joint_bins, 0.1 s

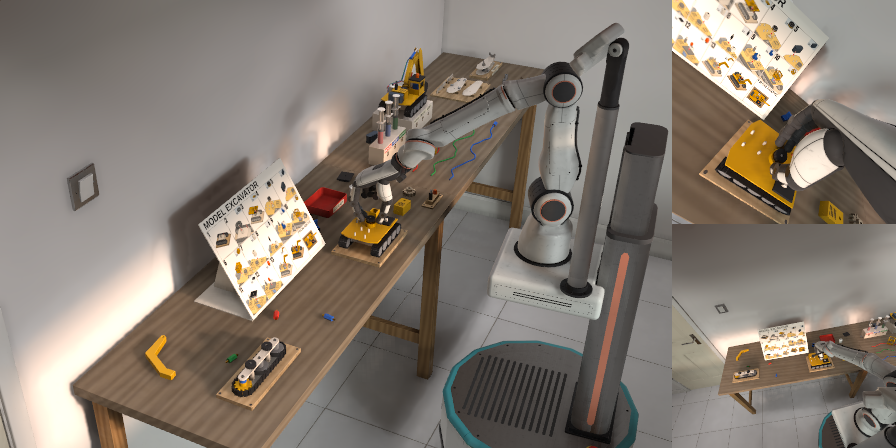R joints -17 -4 127 -36 27 35, 561 130 100, 1 0 -100, 100 -3 1, 31, tips 22 40 177, 33 93 178, 9 93 178, -14 57 94, -31 56 85. Torso joints 426. Base. Camera -154 2231 1447, 31 -79 -53, -93 -37 0

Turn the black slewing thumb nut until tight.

128 128 128 128 128 127 54 128 130 128 128 127 128 128 126 128 128 128 128 128 128 128 128 128 128 128
